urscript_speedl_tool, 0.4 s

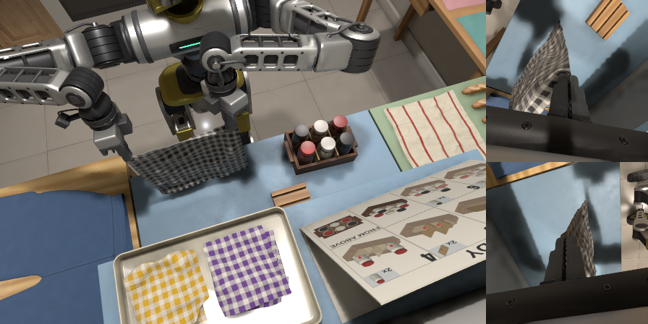R -308 688 315, 7 97 -23, -27 24 93, 2. L -58 686 390, 7 97 -23, 66 -22 -72, 2. Base. Camera 1849, -4 92 39, 100 4 0

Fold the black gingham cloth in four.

speedl(in_tool([0.000, 0.020, -0.040, -0.03, 0.01, -0.01]), a=5) # right
rq_move(255) # right
speedl(in_tool([0.008, -0.015, -0.039, 0.03, 0.01, 0.00]), a=5) # left
rq_move(250) # left
set_base([0.000, 0.000, 0.000])
